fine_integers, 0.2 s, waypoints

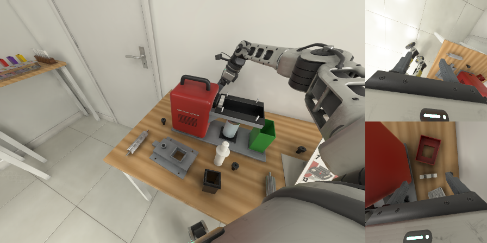R 597 -430 167, 25 27 -93, 73 -68 0, 94. L 380 301 358, 0 0 -100, 76 -65 0, 70. Base. Head -22 45. Camera 115 -31 511, 65 -27 -71, -38 -93 0
59650,-42995,16703,-27031,-11780,-5105,9432,38045,30124,35775,28475,13185,-11,6992,0,0,0,-3851,7865

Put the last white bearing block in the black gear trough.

59738,-42914,11345,-27407,-10621,-5740,9432,38046,30128,35776,28481,13187,-10,6992,-4,-2,0,-3856,7865
